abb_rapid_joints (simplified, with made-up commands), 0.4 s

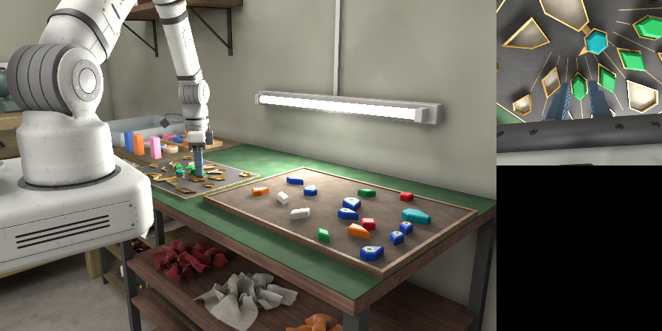R joints -38 45 112 -1 23 66, 449 301 26, 0 0 -100, 47 88 0, 26. Torso joints 508. Base. Camera -53 -733 355, 53 81 -27, 83 -55 -3
MoveAbsJ [-37.8,44.9,111.6,-0.5,23.4,66.4], v10, fine, tool0;
g_MoveTo 25.9;
Set_torso [507.7];
Set_base [0.0,0.0,0.0];

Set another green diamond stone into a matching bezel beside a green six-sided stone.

MoveAbsJ [-33.7,38.7,117.0,-0.5,24.2,55.5], v150, fine, tool0;
Set_base [0.1,0.0,0.0];
